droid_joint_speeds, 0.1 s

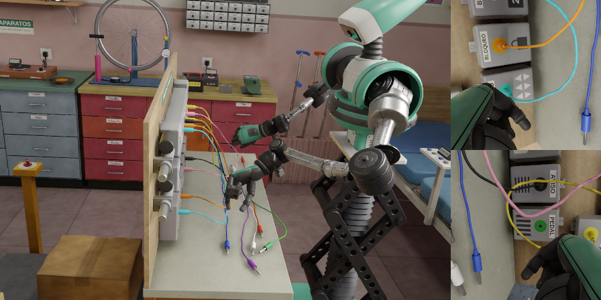R joints 5 58 -46 128 -21 -74 32, 402 -276 934, 34 -65 -68, 92 39 8, 16, tips 15 25 125, 15 69 125, 7 43 74, -10 40 66, -21 39 60. L joints 35 58 -66 121 1 -80 23, 445 272 946, 24 70 -67, -90 42 13, 16, tips 15 -25 124, 15 -69 125, 6 -44 74, -10 -40 66, -21 -39 59. Torso joints 375. Base. Camera 561 1454 1590, -6 -93 -36, -100 4 6

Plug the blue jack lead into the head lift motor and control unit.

[0.10, -0.41, -0.03, -0.58, 0.02, -0.22, 0.21, 0.83, 0.000, 0.000, 0.000, 0.000, 0.000, 0.000, 0.000, 0.000, 0.000, 0.000, 0.000, 0.000, 0.000, 0.000, 0.000, -0.13, -0.33, 0.03, -0.41, -0.28, -0.23, 0.52, 0.83, 0.000, 0.000, 0.000, 0.000, 0.000, 0.000, 0.000, 0.000, 0.000, 0.000, 0.000, 0.000, 0.000, 0.000, 0.000, 0.001, 0.000, 0.000, 0.00]
